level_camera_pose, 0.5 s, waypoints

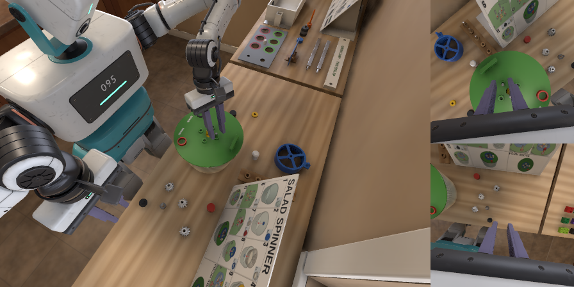R -226 482 115, 0 100 0, -45 0 -89, 25. L -2 573 384, 13 97 -20, -84 0 -54, 30. Base. Camera 745, -1 86 51, 100 1 0
R444621279500600500455500411025 L500643346513597480416500446030 B500500500

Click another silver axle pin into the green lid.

L515637336508596475405500470030
